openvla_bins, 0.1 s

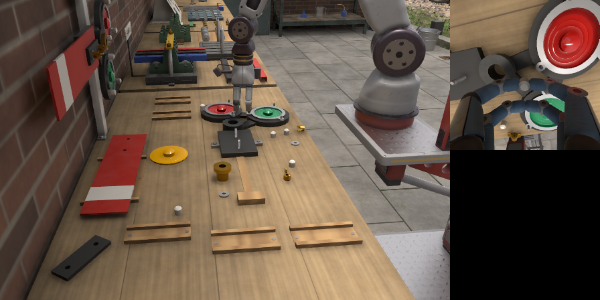R 57 -126 1249, 2 89 46, 8 -46 89, 11, tips 19 -14 130, 18 13 130, -18 6 128, -18 -6 128. Base. Camera 522, -1 -88 -47

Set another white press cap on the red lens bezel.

127 127 133 128 128 128 0 128 128 128 128 128 128 128 128 128 128 128 128 128 128 128
